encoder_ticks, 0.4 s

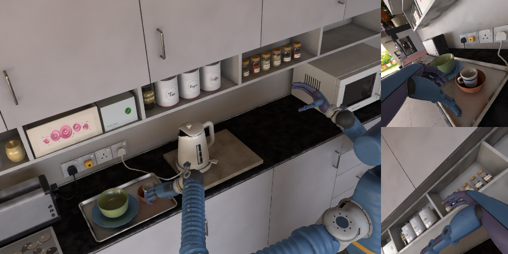R joints 57 32 -27 143 8 -56 122, 583 -46 1231, 41 89 17, 80 -45 41, 116, tips 15 -27 139, 23 111 142, 6 111 142, -11 111 137. L joints 119 90 -104 121 39 -84 110, 652 654 933, 45 6 -89, -30 -93 -21, 70, tips 15 2 143, 23 -84 142, 6 -84 142, -10 -84 137. Torso joints 226. Camera -548 1109 2210, 72 -38 -58, -50 -86 -6
2700,2414,1735,3673,2138,1407,3433,116,15,-27,139,23,111,142,6,111,142,-11,111,137,3397,3070,860,3422,2491,1098,3298,70,15,2,143,23,-84,142,6,-84,142,-10,-84,137,226

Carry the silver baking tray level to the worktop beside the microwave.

2699,2414,1736,3673,2138,1407,3433,116,15,-27,139,23,111,142,6,111,142,-11,111,137,3378,3070,852,3431,2468,1091,3354,71,15,1,143,23,-84,142,6,-84,142,-10,-84,137,226
